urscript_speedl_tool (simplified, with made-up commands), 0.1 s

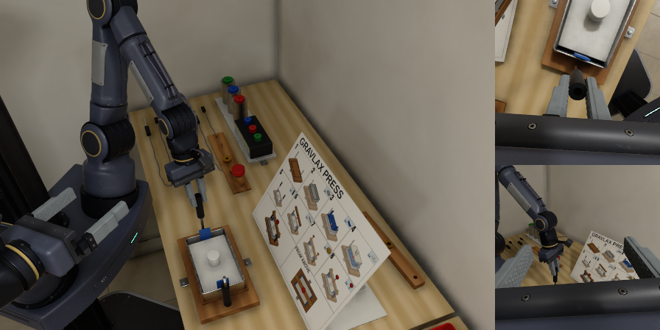R -264 496 477, 49 7 87, 86 -19 -47, 110. L -164 823 793, 11 98 -19, -83 -1 -56, 19. Base. Camera 993, -3 67 74, 100 5 0

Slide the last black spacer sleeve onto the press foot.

right: speedl(in_tool([0.000, 0.000, 0.000, 0.00, 0.00, 0.00]), a=5)
right: rq_move(0)
left: speedl(in_tool([-0.002, 0.000, 0.011, 0.00, 0.00, 0.00]), a=5)
left: rq_move(255)
set_base([0.000, 0.000, 0.00])
